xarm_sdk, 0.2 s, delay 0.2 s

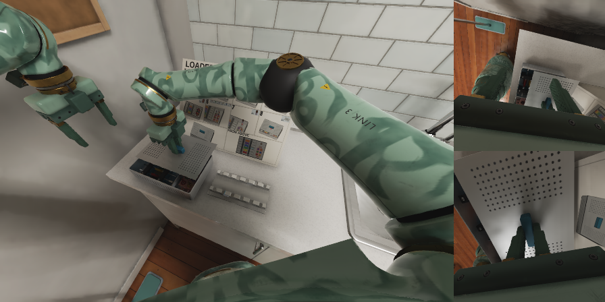R 505 73 80, 0 -1 -100, 82 -58 0, 15. L 509 253 190, 0 1 -100, 82 -57 -1, 78. Base. Head -13 50. Camera 139 -17 466, 63 -14 -77, -22 -97 0
right.set_servo_cartesian([504.8, 72.6, 79.9, 179.9, 0.3, 54.6])
right.set_gripper_position(119)
left.set_servo_cartesian([509.0, 252.8, 190.3, -179.5, -0.3, 55.2])
left.set_gripper_position(606)
base.move(0.0, 0.0, 0.0)
head.move(-12.9, 50.1)

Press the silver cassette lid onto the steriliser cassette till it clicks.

right.set_servo_cartesian([471.6, 96.0, 80.9, 179.9, 0.3, 55.1])
right.set_gripper_position(1)
left.set_servo_cartesian([508.7, 252.7, 190.6, -179.6, -0.3, 55.2])
head.move(-12.8, 50.1)
